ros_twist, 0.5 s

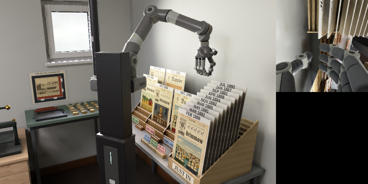R 295 -449 568, 8 -4 -100, -85 52 -9, 18, tips 0 -39 176, 30 2 172, 0 2 172, -30 2 172. Base. Camera -1248 -909 820, 82 52 -23, 53 -85 -3

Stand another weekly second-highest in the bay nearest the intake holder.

twist: {linear: {x: -0.131, y: -0.230, z: -0.013}, angular: {x: 0.00, y: 0.01, z: 0.01}}
gripper: {position: 0.018}
thumb: {thumb_x: 0.000, thumb_y: 0.000, thumb_z: 0.000}
index: {index_x: 0.000, index_y: 0.000, index_z: 0.000}
middle: {middle_x: 0.000, middle_y: 0.000, middle_z: 0.000}
ring: {ring_x: 0.000, ring_y: 0.000, ring_z: 0.000}
cmd_vel: {linear: {x: 0.000, y: 0.000}, angular: {z: 0.000}}
